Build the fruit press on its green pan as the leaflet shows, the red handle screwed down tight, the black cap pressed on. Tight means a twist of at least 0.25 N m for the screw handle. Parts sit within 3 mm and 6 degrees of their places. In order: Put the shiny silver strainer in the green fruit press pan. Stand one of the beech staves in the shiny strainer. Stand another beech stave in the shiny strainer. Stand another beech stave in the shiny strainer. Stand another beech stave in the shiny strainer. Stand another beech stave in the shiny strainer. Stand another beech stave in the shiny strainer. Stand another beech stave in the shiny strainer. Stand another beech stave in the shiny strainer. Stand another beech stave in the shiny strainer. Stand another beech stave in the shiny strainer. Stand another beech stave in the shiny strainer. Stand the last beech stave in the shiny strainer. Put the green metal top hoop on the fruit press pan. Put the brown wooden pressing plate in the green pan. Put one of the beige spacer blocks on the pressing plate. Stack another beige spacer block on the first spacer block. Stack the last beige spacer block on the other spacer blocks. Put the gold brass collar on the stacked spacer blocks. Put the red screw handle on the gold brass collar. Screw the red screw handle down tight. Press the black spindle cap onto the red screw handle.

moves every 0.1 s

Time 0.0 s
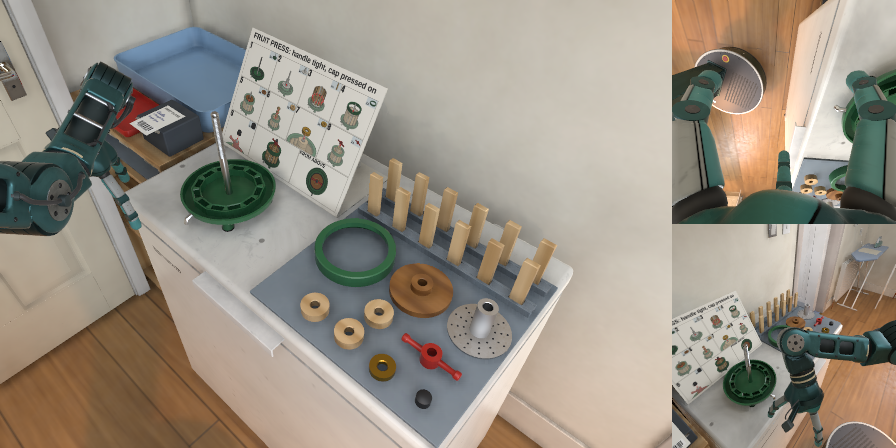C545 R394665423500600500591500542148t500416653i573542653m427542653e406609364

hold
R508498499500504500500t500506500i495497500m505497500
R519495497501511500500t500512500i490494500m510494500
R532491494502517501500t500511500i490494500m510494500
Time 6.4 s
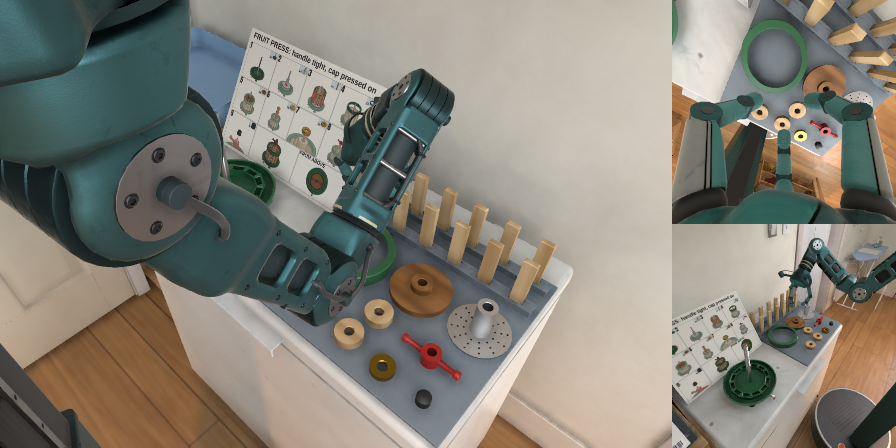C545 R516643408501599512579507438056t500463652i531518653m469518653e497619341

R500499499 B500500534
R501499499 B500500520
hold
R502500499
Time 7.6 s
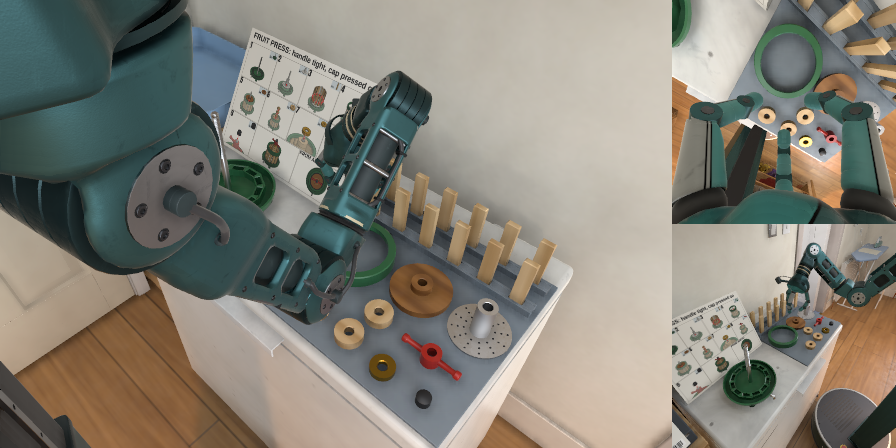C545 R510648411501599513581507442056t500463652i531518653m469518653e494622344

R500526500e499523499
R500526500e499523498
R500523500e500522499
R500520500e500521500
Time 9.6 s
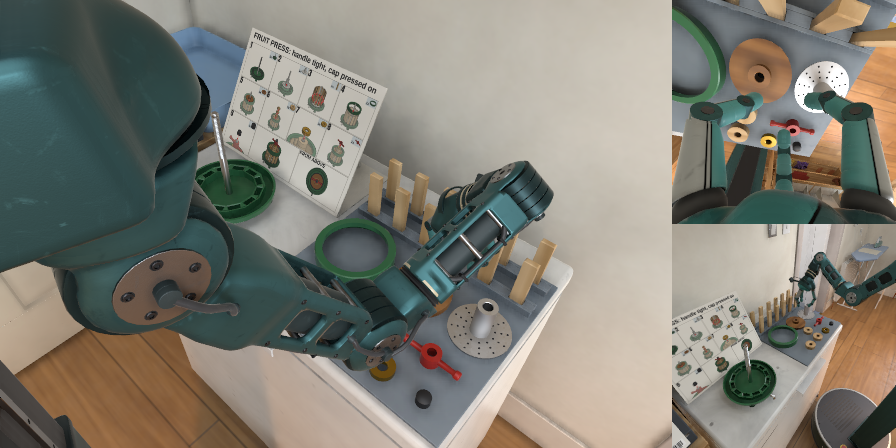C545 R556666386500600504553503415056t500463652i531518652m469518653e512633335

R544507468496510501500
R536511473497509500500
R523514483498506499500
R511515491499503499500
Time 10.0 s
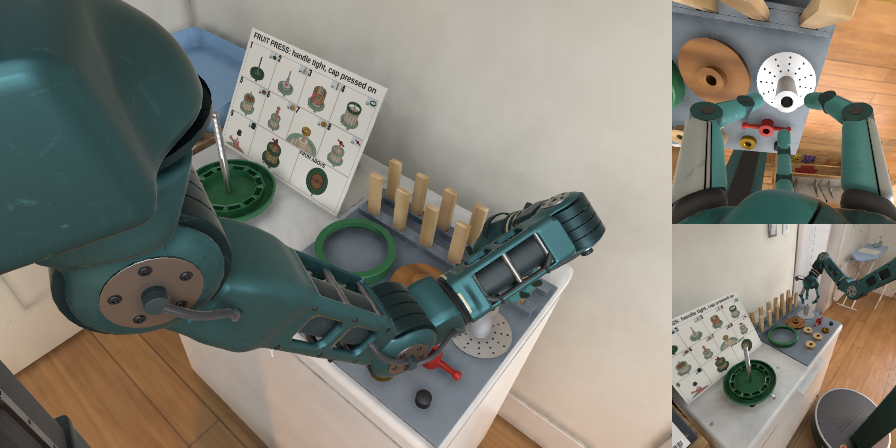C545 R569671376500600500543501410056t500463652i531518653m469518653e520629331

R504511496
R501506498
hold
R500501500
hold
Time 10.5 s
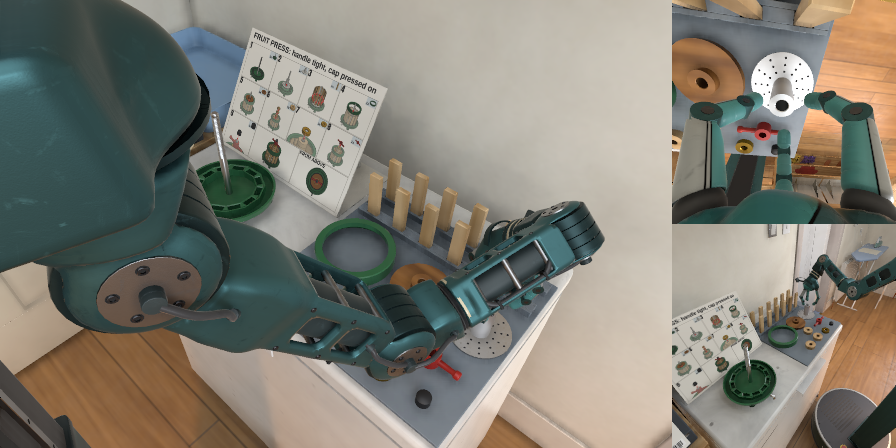C545 R570673375500600500543500410056t500463652i531518653m469518653e520629331

hold
R499508501
R499516501
R499521500
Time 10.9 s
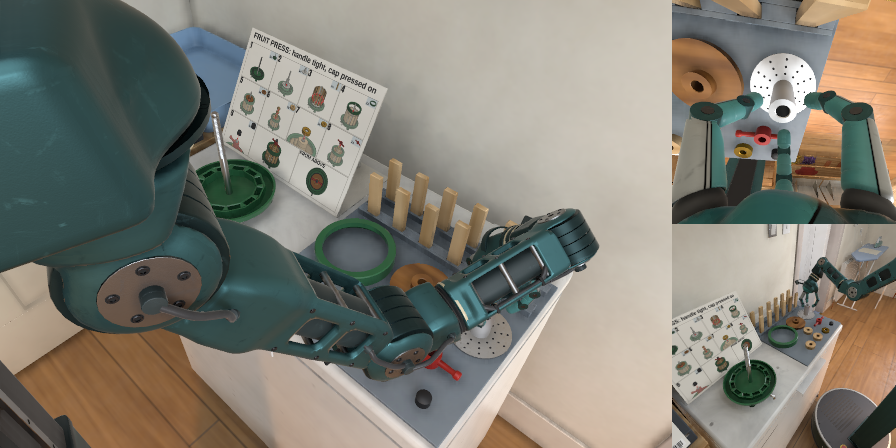C545 R570678376500600500543500410056t500463652i531518653m469518653e519630330

R500520500500501500500
R500518501
R500515501500500500500
R500509500
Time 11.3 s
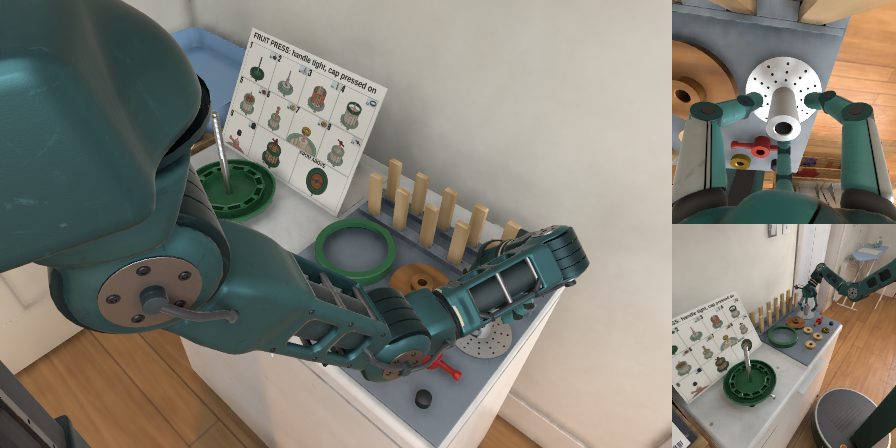C545 R570685376500600500542500409056t500463652i531518652m469518653e518631330

hold
R500500500
Rt500503500i498499500m503499500
Rt500505500i496497500m504497500
Rt500505500
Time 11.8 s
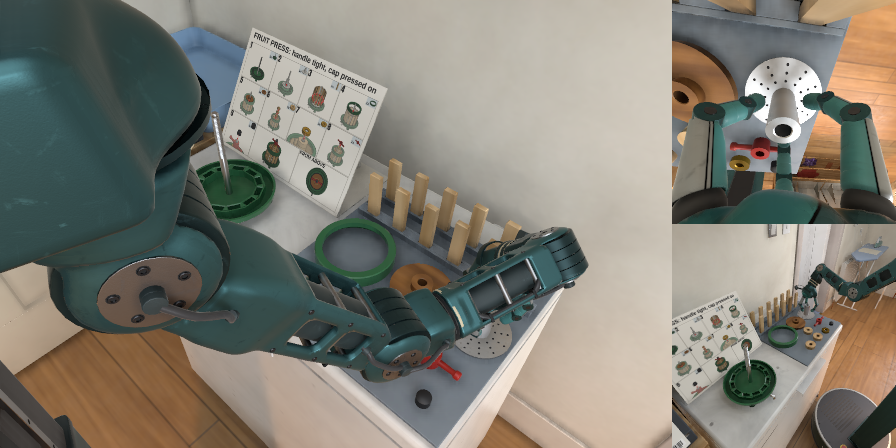C545 R570685376500600500542500409049t500467652i529516652m471516653e518631330

Rt500505500i496497500m504497500
Rt500505500i496497500m504497500
Rt500505500i496497500m504497500
Rt500505500i496497500m504497500
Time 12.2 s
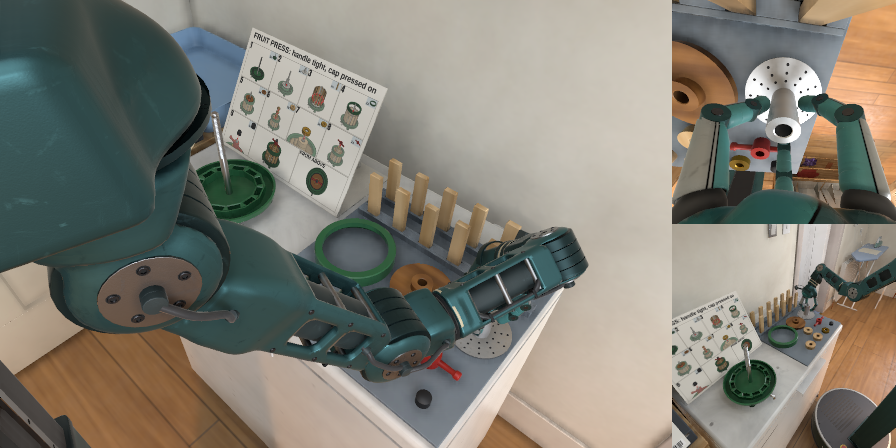C545 R570685376500600500542500409038t500473652i524514653m476514653e518631330

Rt500505500i496497500m504497500
Rt500505500i496497500m504497500
Rt500501500i496497500m505497500
Rt500501499i499499499m502499499
Rt500507497i492496496m508495496
Rt500513495i486492493m514492493
Rt500516494i482490491m518489491
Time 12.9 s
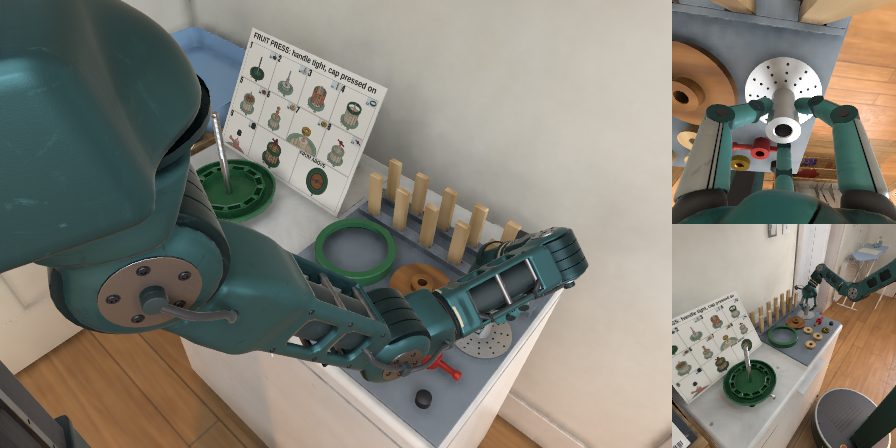C545 R570685376500600500542500409029t500477652i519511652m480512652e518631330

hold
R500498500m517490491
R500490500
R500481500
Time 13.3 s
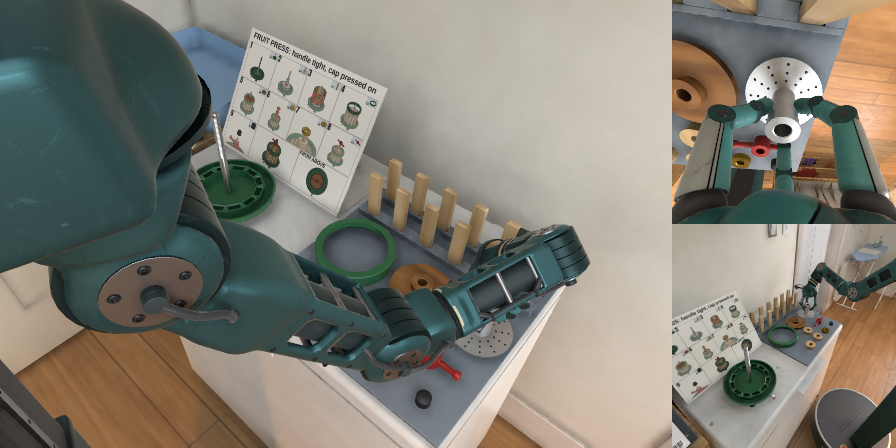C545 R570683376500600500542500409028t500477652i519511652m480511652e518631330

R498477503
R494476506
R486474513500499500500
R478472521
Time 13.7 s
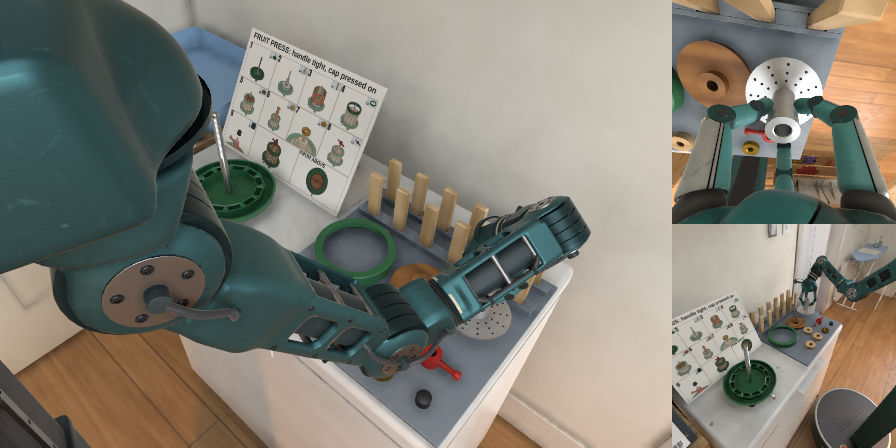C545 R566672380500600500543500410028t500477653i519511652m480511652e518630332

R468472528500499501500
R461473533499498501500
R457474535
R455475536500499500500
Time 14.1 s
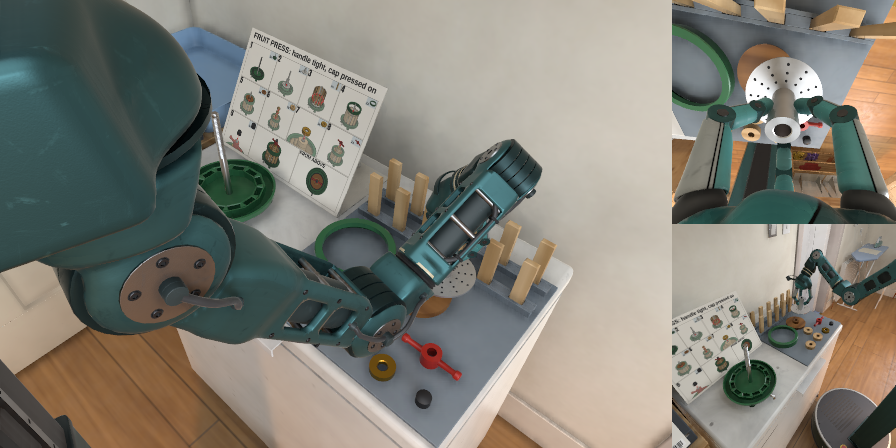C545 R549661393500600499545499410028t500477653i519511652m480511652e512631339

R454477536501499500500
R454478535500498500500
R454477535
R453477535500499501500
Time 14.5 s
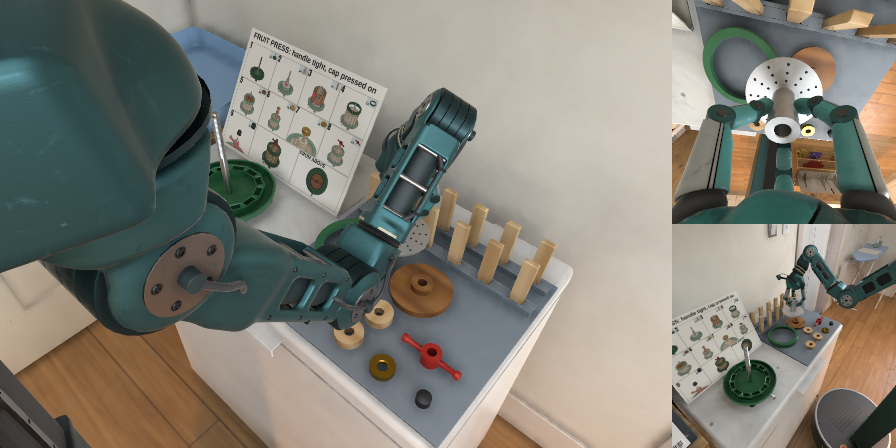C545 R529652408500600499546499411028t500477653i519511652m480511652e504630348

R453478535501499501500
R453478534501499500500
R452478533500498500500t500515493i484490492m516489491
R452478533i485490492m516489491
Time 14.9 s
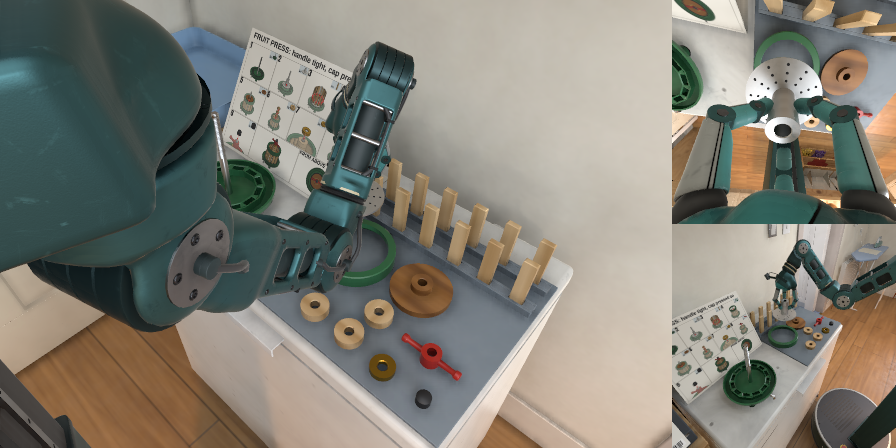C545 R509643423500600499548499412028t500477652i519511652m480511652e496626359

R452478533i485490492m516489491
R451477533501499500500i485490492m516489491
R451478532i485490492m516489491
R451478532i485490492m516489491
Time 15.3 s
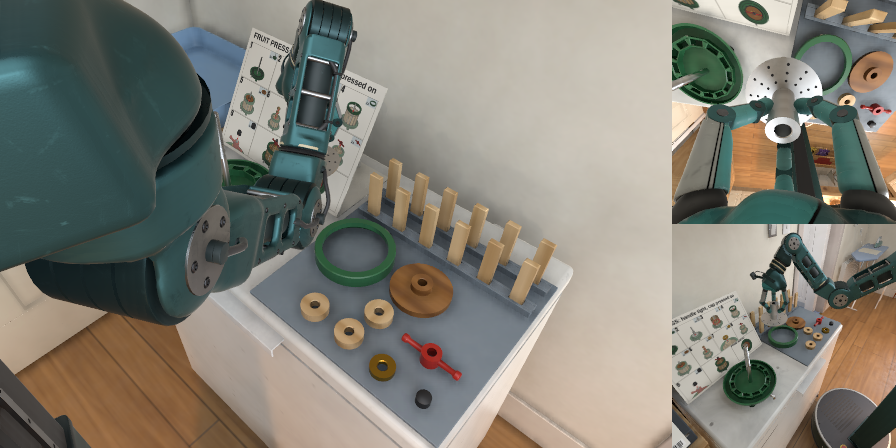C545 R488634436500600499549499413028t500477652i519511652m480511652e486619370

R451478531500499500500i485490492m516489491
R450478530i485490492m516489491
R449479530501499500500i485489492m516489491
R449480530i485489492m516489491
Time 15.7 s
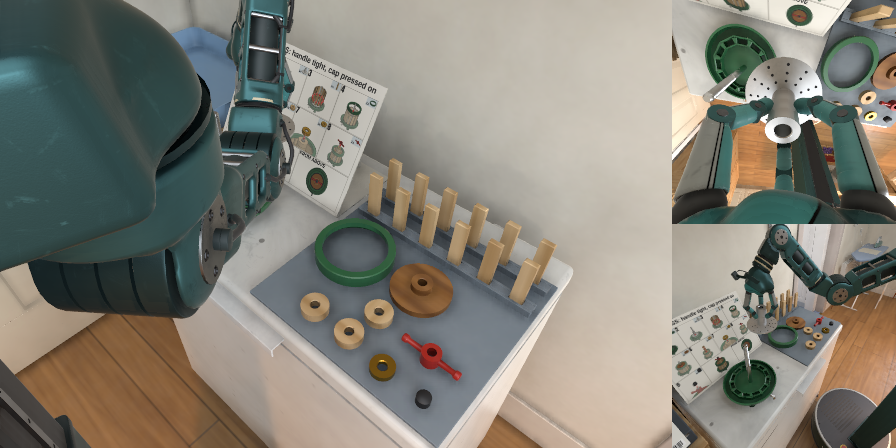C545 R466625450500600499550499414028t500477652i519511652m480511652e474607380

R450482528501499501500i485489492m516489491
R453485526i485489492m516489491
R459491522501499500500i485489492m516489491
R467497517i485489492m516488491
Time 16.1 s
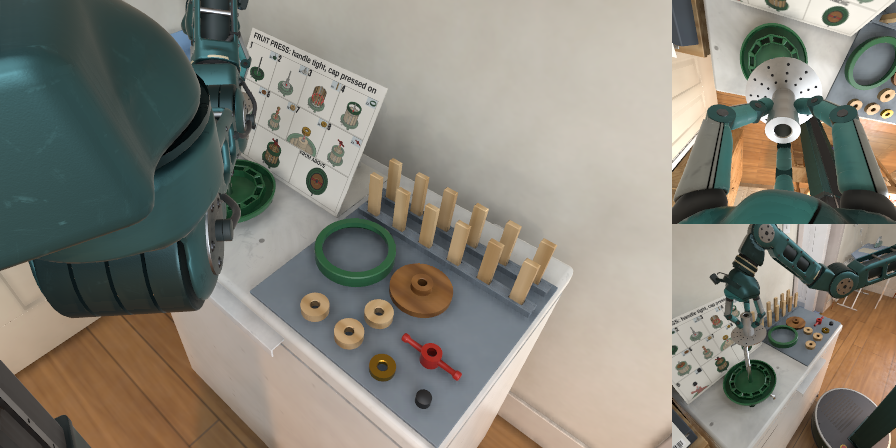C545 R447621460500600499551499414028t500477652i519511652m480511652e463594386

R478504511i485489492m516488491
R489508506i485489492m516488491
R496508502i485489492m516488491
R499504500i485489492m516488491
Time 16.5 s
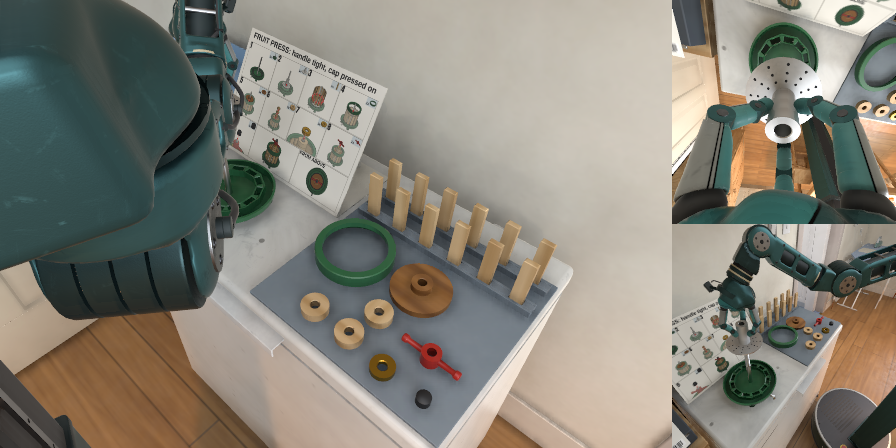C545 R442624462500600499551499414028t500477652i519511652m480511652e459591387

R500501500i485489492m516488491
Ri485489492m516488491
Ri485489492m516488491
Ri485489492m516488491
R500500499i485489492m516488491
R501504499i485489492m516488491
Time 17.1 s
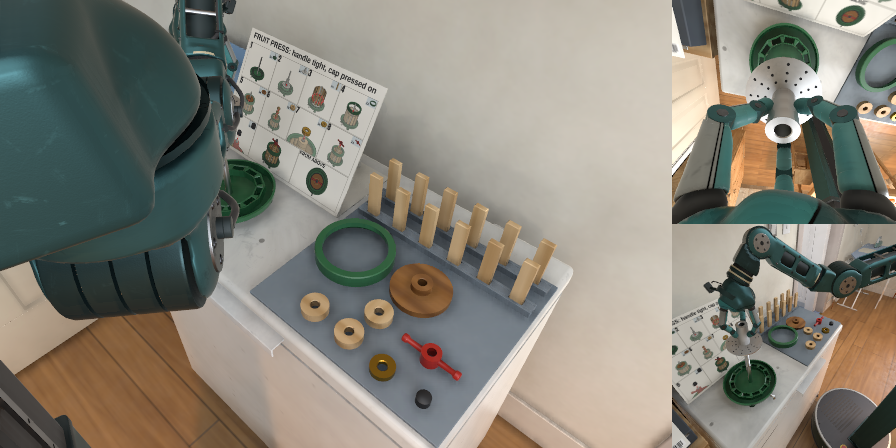C545 R442624462500600500551500414028t500477652i519511652m480511652e459592387

R501509500i485489492m516488491
R501514500i485489492m516488491
R500517499i485489492m516488491
R501522499502500503500i485489492m516488491
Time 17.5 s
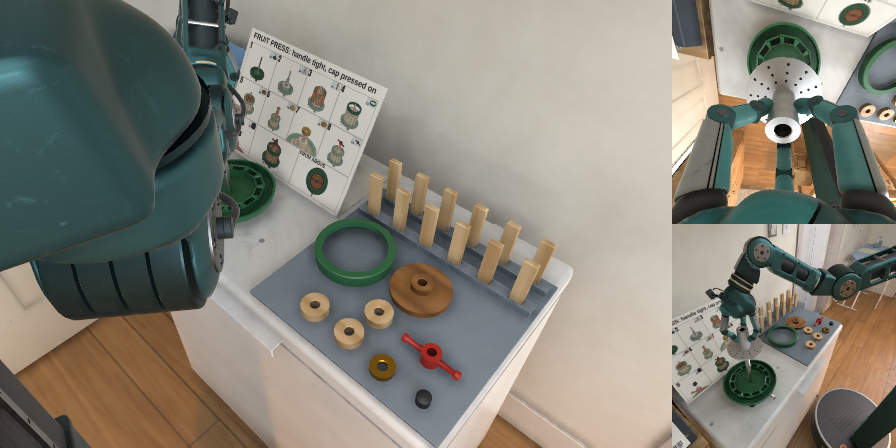C545 R442630462500600500551500414028t500477652i519511652m480511652e459595386

R501528499503500506500i485489492m516488491
R502533499504500510500i485489492m516488491
R502534499506500514500i485489492m516488491
R502535498509500519500i486489492m516488491
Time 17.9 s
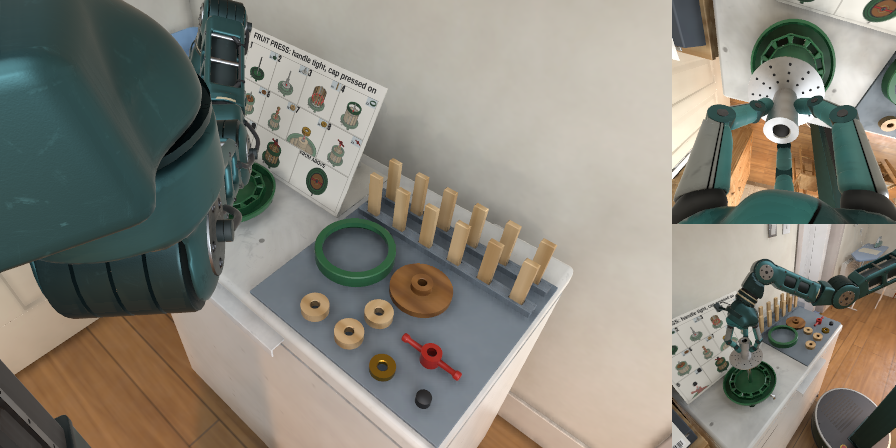C545 R443644462487599505551511414028t500477652i519511651m480511652e464606381

R502534498510500522500i486489493m516488491
R502533498509500522500i487489494m516488491
R501534499508500519500i488490495m515487491
R500535499506500512500i488490494m515487491
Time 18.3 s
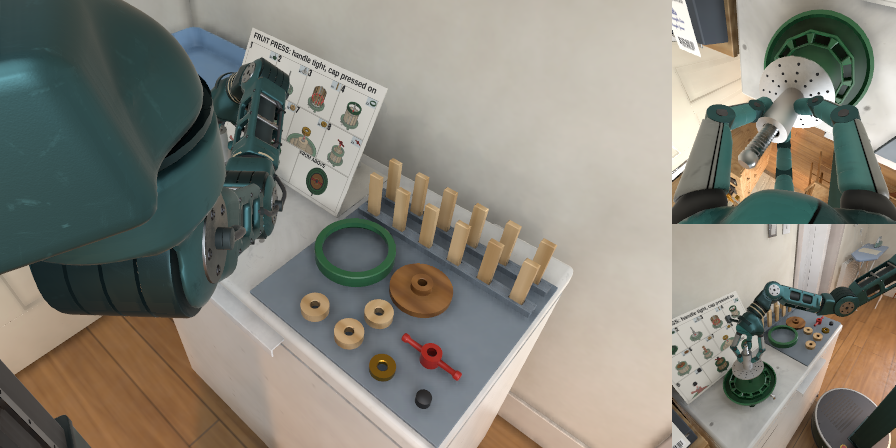C545 R443658462459590517544536418030t500475653i519511651m480511652e472619372

R499535500503500507500i486489494m515487491
R499535500i486488494m514487492
R498534500i486488494m514487492
R498529500i486488494m514487492
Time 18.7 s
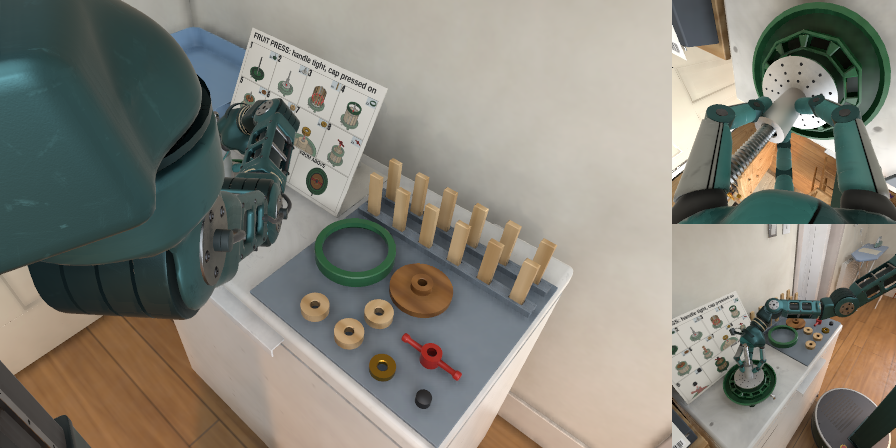C545 R443672462455587519542539418031t500475653i520512651m480511652e473620371

R499521500i486487494m514487492
R498512500t500518492i486487494m514487492
R498507500i486487494m514487492
Ri486487494m514487492
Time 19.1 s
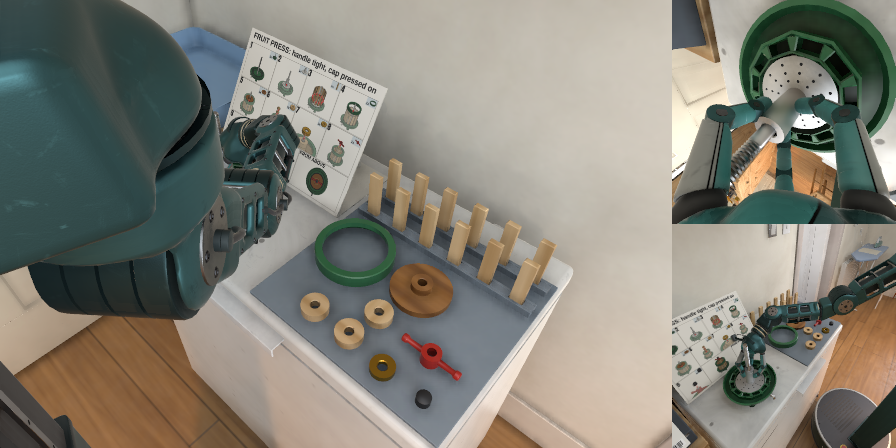C545 R443679462455587519542539418031t500475653i520512651m480511652e473617373

Ri486487494m514487492
Ri486487494m514487492
Ri487487494m514487492
R498501500t500514494i490490496m511490494
Rt500505498i496497499m504496498
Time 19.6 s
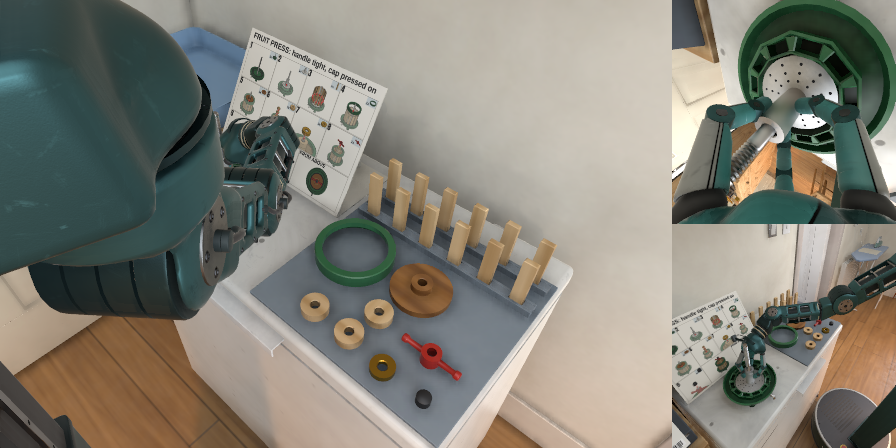C545 R443679462455587519542539418031t500475653i520512651m480511652e473617373

R498499500t500499500i501500500m499500500
Rt500499500
R498497500t500498500i502501500m499501500
R499497500t500498500i501501500m498501500
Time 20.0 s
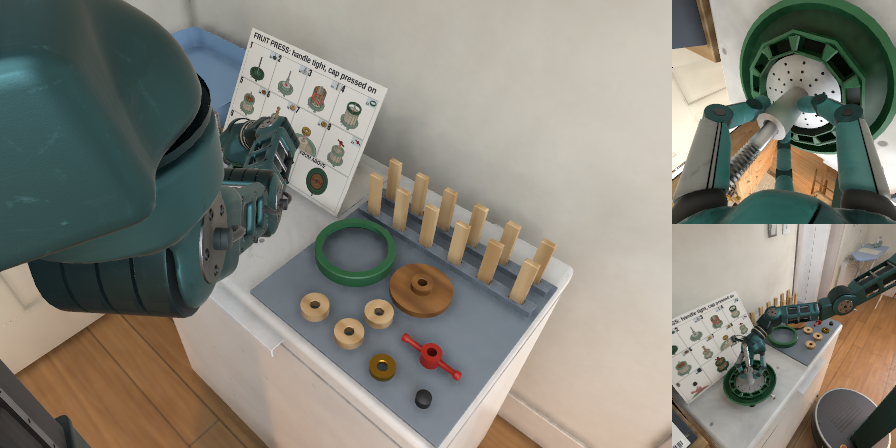C545 R443679462454587519542540418036t500472654i524514652m479512652e473618373

R501495499t500495500i504502500m494503500
R506488497t500491499i510506500m490506500
R512480495m492505500
R517471493t500496499i505503500
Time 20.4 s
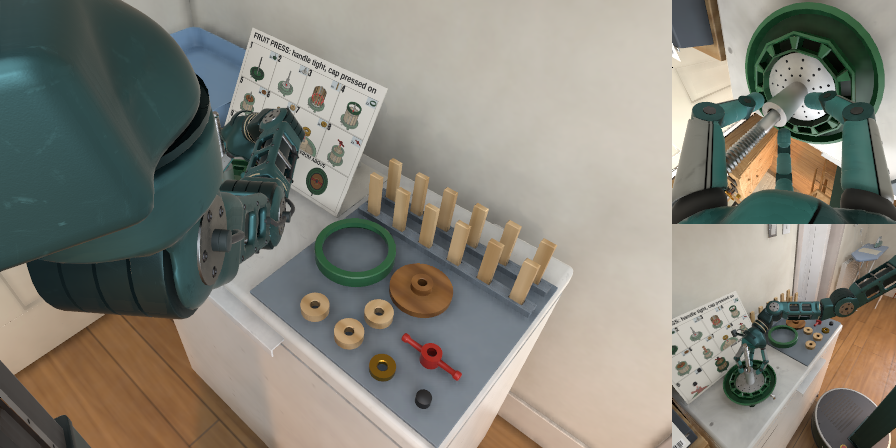C545 R446673461454587520542540419056t500464653i532519652m470517652e474621370

R519466490i500500501
R518468491i499499500
R515472493
R513473495
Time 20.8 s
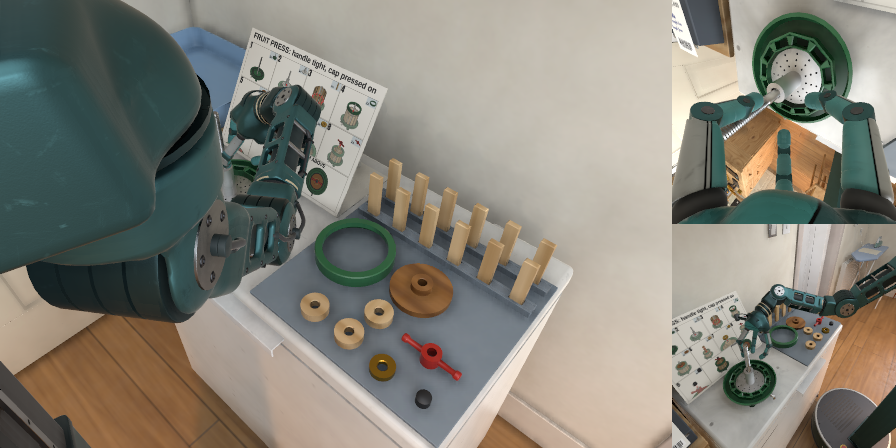C545 R453659457454587520542541419056t500464652i531518652m469518653e478624367

R512472495t500503500i498499500m503499500
R510475496t500508500i493496500m507496500
R511479496t500512500i490494500m510494500
R518482496499502499500t500511500i490494500m509495500
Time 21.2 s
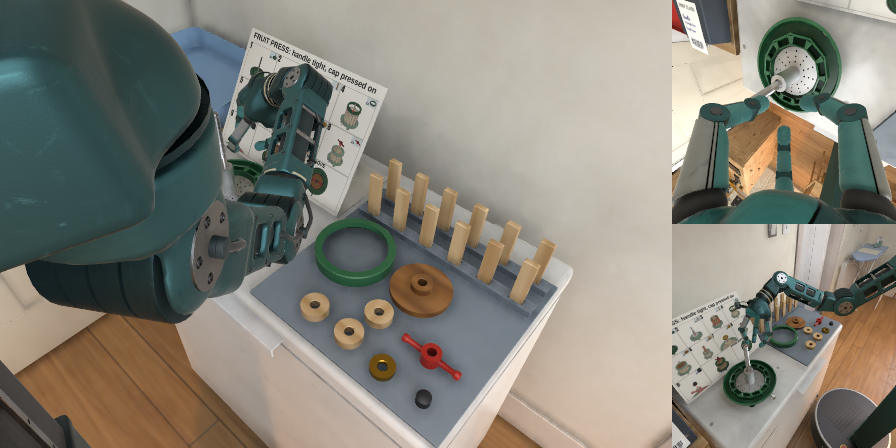C545 R458649456454587520541540418038t500473653i524514652m476514653e480623367

R528484495498504498500t500503499i496498499m505497498
R540489493497506497500t500501500i499500500m502499500
R550493491497507496500t500501500i499499500m502499500
R557498488496509495500t500508498i492495497m508496497
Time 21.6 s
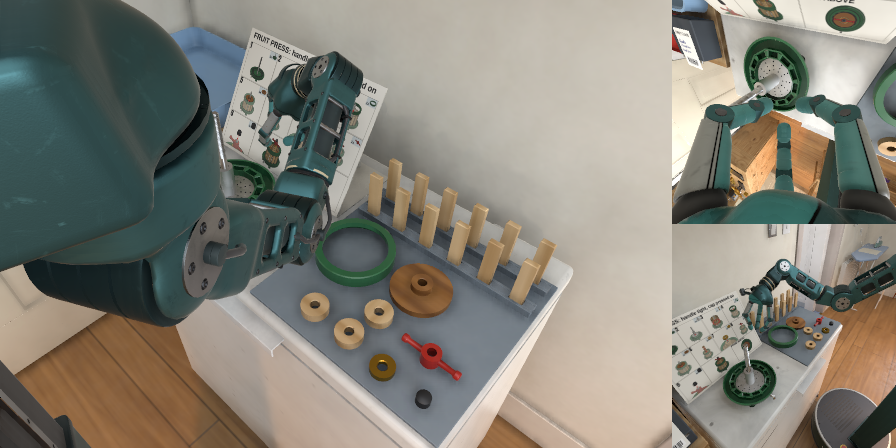C545 R477645453461590520535535413030t500477652i521512652m480511652e487623366

R560501487496510494500t500501500i499499500m501499500
R560504487495511494500t500502499i498499499m502499499
R561504487495511494500t500497501i502501502m497502502
R560505486495511494500
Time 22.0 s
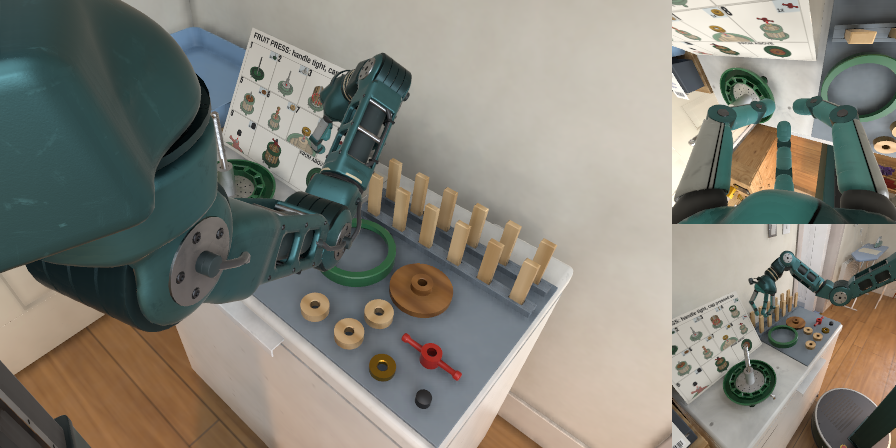C545 R503647447471594520523527406026t500479652i519511652m482510652e496622364

R560506485496511493500
R560506485496511493500
R560505485495511493500
R560505484495512493500
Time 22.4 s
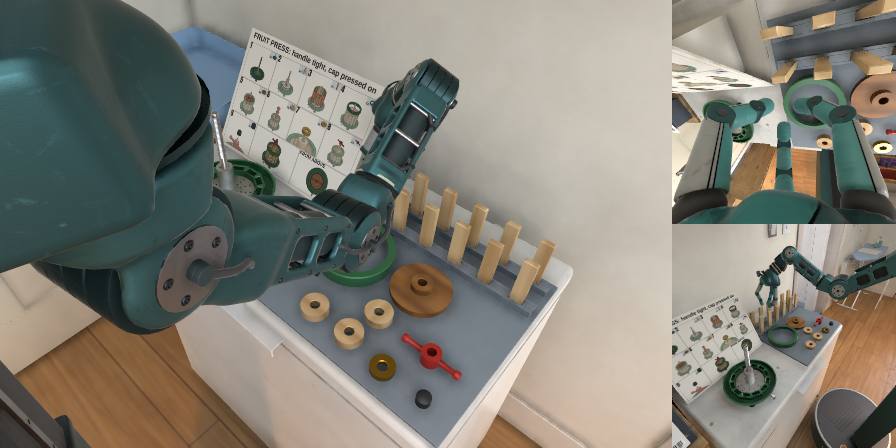C545 R529649441484597517510519402028t500478652i519511653m481511652e505619362

R560505483496512493500
R559506482496512493500
R559507482496512493500
R558509482496511493500
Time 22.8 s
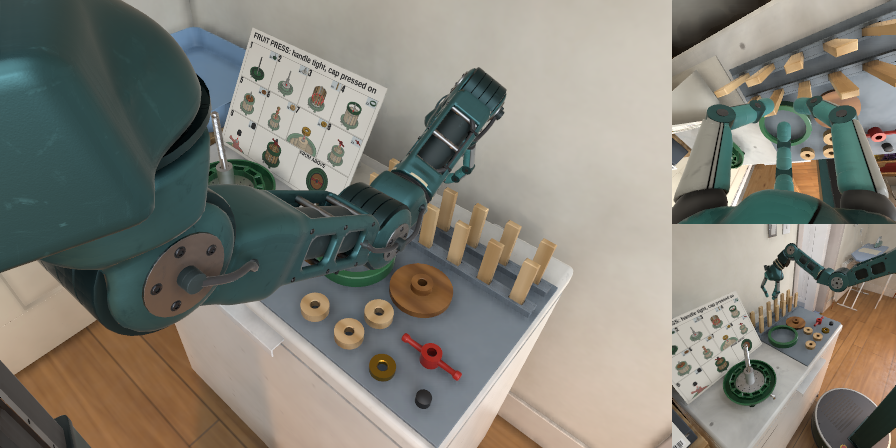C545 R555652434495599513494513401028t500478652i519511653m481511652e514615360

R556510482496511493500
R548513483497510493500
R538516485497508494500
R523517489498506496500
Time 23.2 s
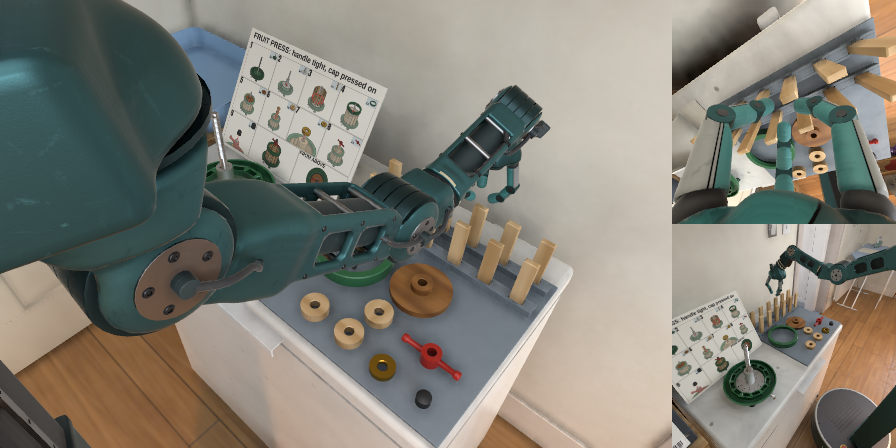C545 R574658427505600508481509402028t500478652i519511653m481511652e521609358

R511516494
R504512497500501498500
R502506499
hold
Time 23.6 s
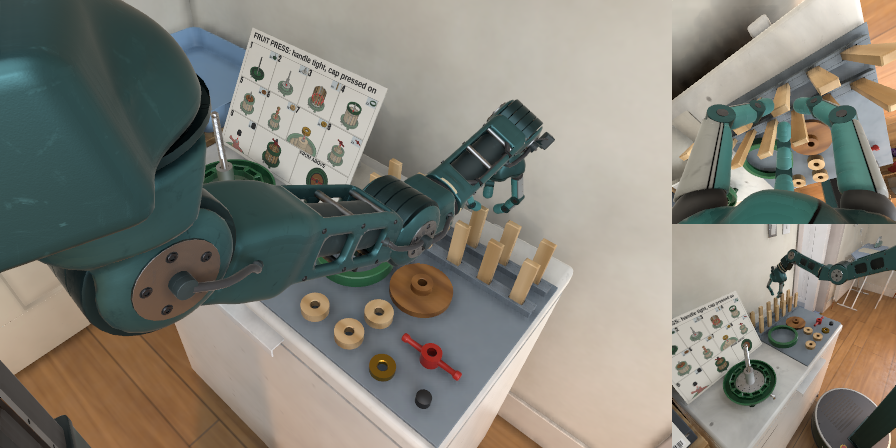C545 R576663426507599508480509402028t500478652i519511653m481511652e521610357

hold
hold
R500509500
R500518500
R499522500
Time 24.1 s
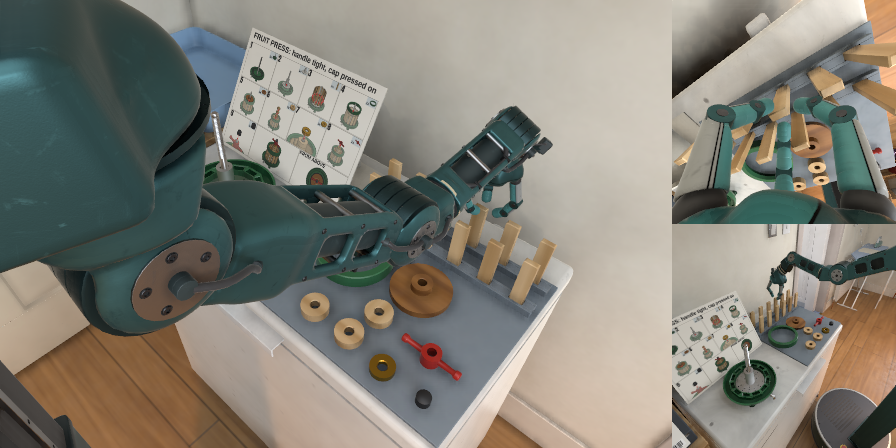C545 R576666425507599508480509402028t500478652i519511653m481511652e521610357

R500519501500499500500
R500511501
R500503500
hold
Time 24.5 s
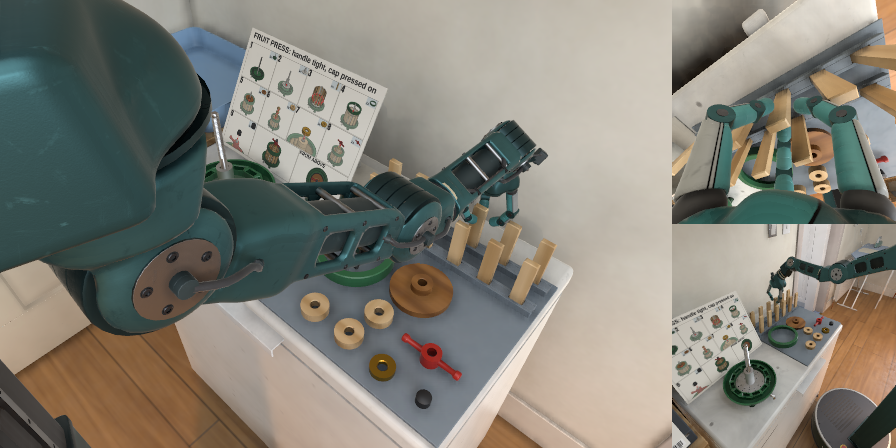C545 R576671426507599508481509402028t500478652i519511653m481511652e522609358

Rt500502500i497498500m502499500
Rt500508500i492496500m507496500
Rt500511500i491495500m510494500
Rt500502499i496498498m504497498
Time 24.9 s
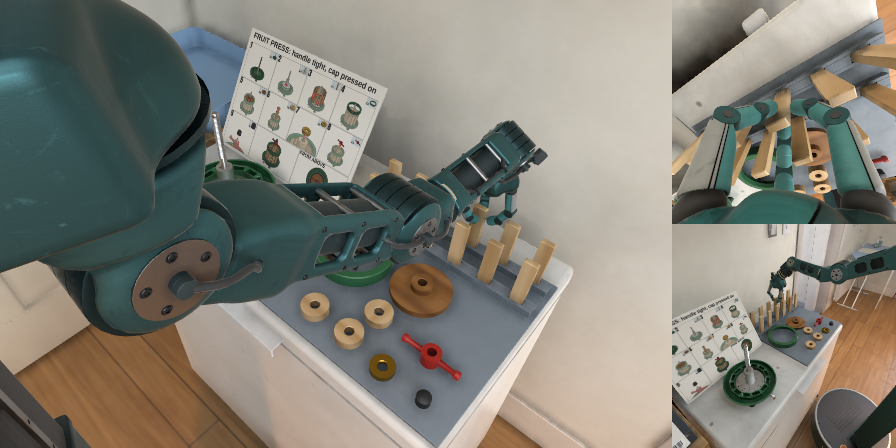C545 R576671426507599508481509402015t500484652i513508653m486508653e522609358

Rt500499500i498499499m501499499
Rt500502499i498499499m503498498
Rt500507498i493496497m508496497
Rt500510497i490494495m511493495
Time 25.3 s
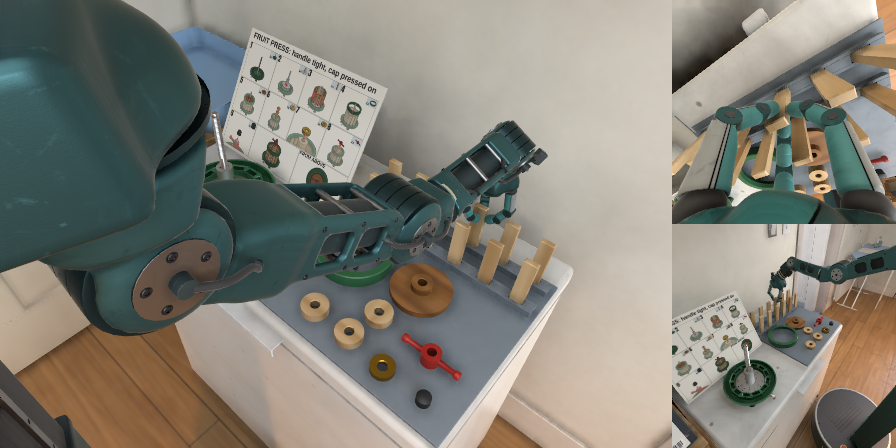C545 R576671426507599508481509402011t500485652i511506652m488507652e522609358

Rt500507497i493496496m509495496
Ri493496497
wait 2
R500489500
R500476500
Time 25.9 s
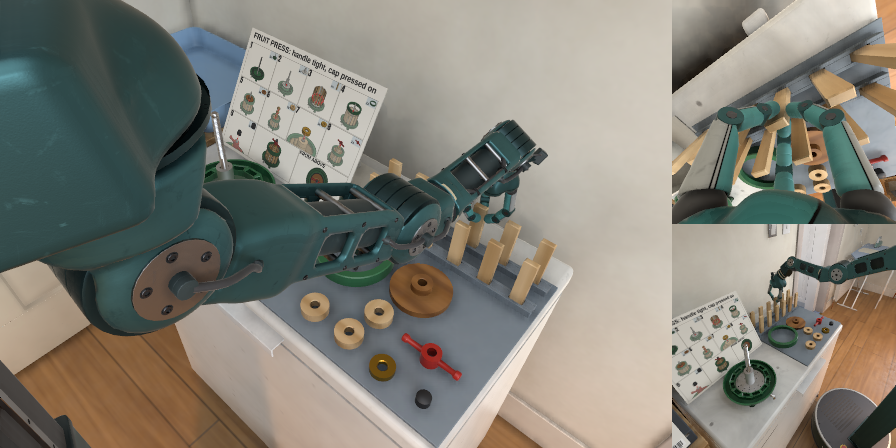C545 R576670426507599508481509402010t500485652i510506652m488507652e522609358

R498467500500498500500
R493463500499495501500
R484457500498491501500
R476454500498488500500t500508497i492496496m510494495
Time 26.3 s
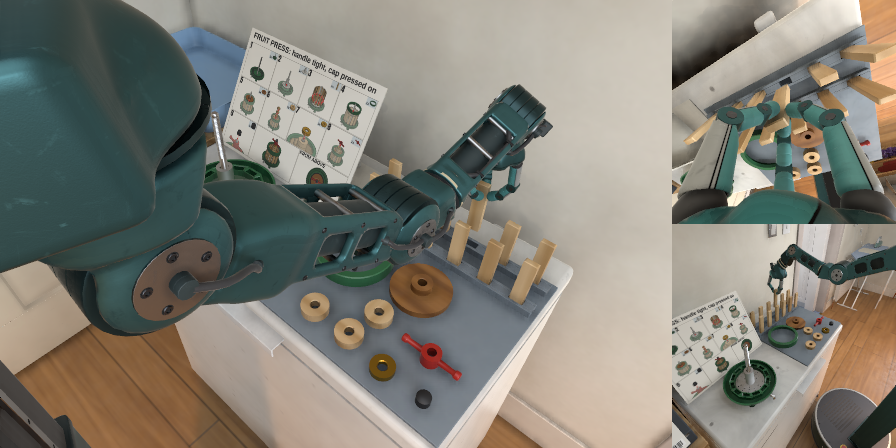C545 R573654426506600507488508401009t500485652i510506652m488507652e521609358

R471460503498486500500t500509496i491495495m511494494
R469466508498485501500m511493494
R465474515499484501500
R460481519499483501500
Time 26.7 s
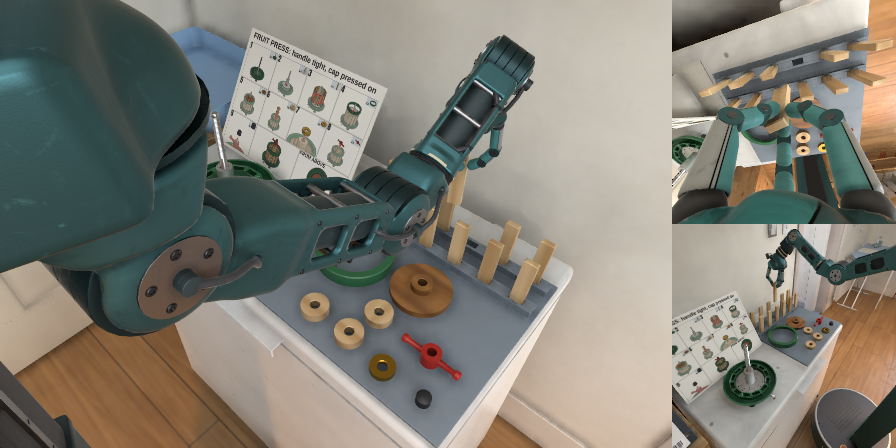C545 R560639429505600507509506401009t500486652i509505652m489507652e518609361

R453489523499481502500t500508497i493496496m510494495
R447493525499480502500t500506497i494497497m508495496
R444499525499479502500
R443502523500479502500i494497497
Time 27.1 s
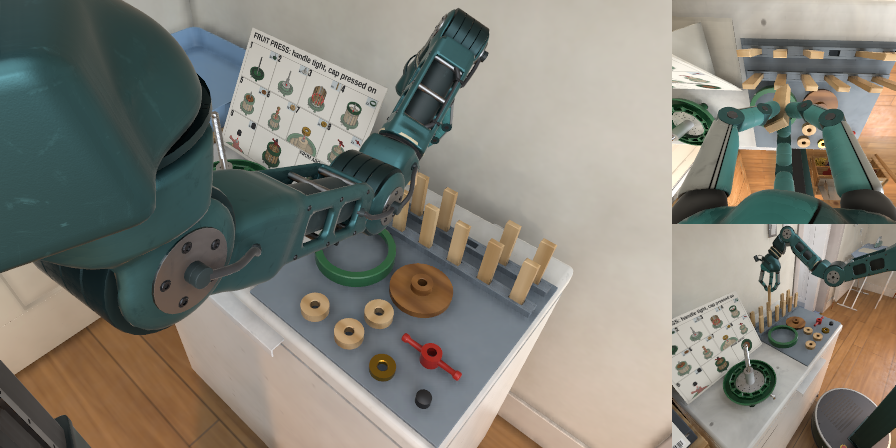C545 R538636439501600506537505407009t500485652i509505652m489507652e511607368

R443506521500479502500i494497497
R442508518500479502500
R441509516500478501500
R441510514500478501500
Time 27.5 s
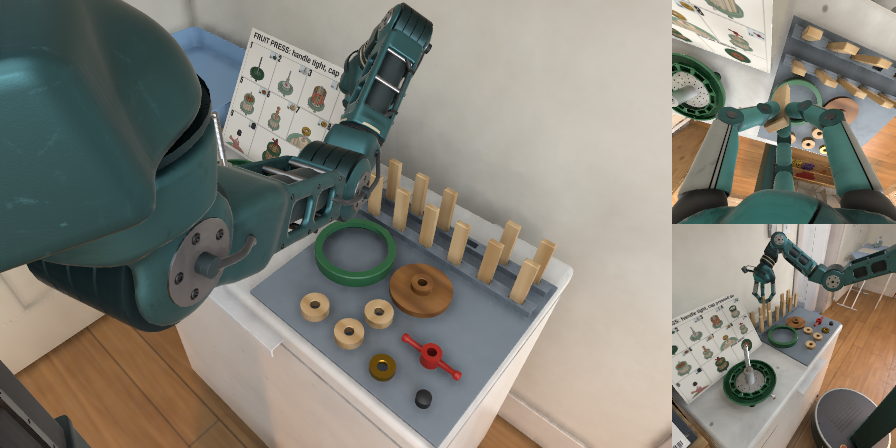C545 R513639446498600506564506423009t500485652i509505652m489507652e500608373

R441511512500479501500
R441511511500479501500
R440511509500478501500
R441512508501478501500t500507497i494497497m509494495
